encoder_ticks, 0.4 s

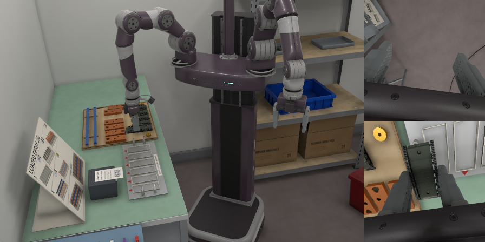R joints 31 40 31 111 13 -2 11, 307 -340 121, -1 0 -100, 82 58 -1, 41. L joints 32 22 19 105 0 34 -32, 375 384 292, 0 0 -100, 0 100 0, 94. Torso joints 854. Base. Camera 1685 585 1031, -79 -39 -48, -42 91 -5
2405,2507,2399,3309,2191,2028,2171,41,2410,2298,2264,3245,2046,2433,1688,94,854,0,0,2048

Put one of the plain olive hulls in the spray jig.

2352,2512,2541,3146,2216,2045,2191,32,2411,2298,2264,3245,2048,2433,1685,94,854,0,0,2048
